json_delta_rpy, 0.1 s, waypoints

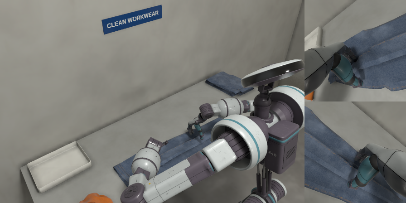R 529 -100 865, -26 0 -97, 97 1 -26, 88, tips 21 4 153, 30 110 154, 6 113 155. L 508 331 849, -25 -1 -97, -96 -15 25, 88, tips 21 -3 154, 30 -111 154, 6 -111 155. Base. Camera -425 934 2176, 67 -46 -58, -59 -80 -4

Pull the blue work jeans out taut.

{"right": {"position": {"x": 1.7, "y": -3.6, "z": 17.0}, "rotation": {"roll": 0.0, "pitch": 0.1, "yaw": 0.0}, "grip": 0.58, "thumb": {"thumb_x": 0.0, "thumb_y": 11.0, "thumb_z": 0.0}, "index": {"index_x": 0.0, "index_y": -10.0, "index_z": 0.0}, "middle": {"middle_x": 0.0, "middle_y": -11.0, "middle_z": 0.0}}, "left": {"position": {"x": 5.3, "y": 0.3, "z": 13.0}, "rotation": {"roll": 0.0, "pitch": 0.1, "yaw": 0.0}, "grip": 0.59, "thumb": {"thumb_x": 0.0, "thumb_y": -10.0, "thumb_z": 0.0}, "index": {"index_x": 0.0, "index_y": 10.0, "index_z": 0.0}, "middle": {"middle_x": 0.0, "middle_y": 11.0, "middle_z": 0.0}}, "base": {"forward": 0.0, "left": 0.1, "turn_left": 0.0}}
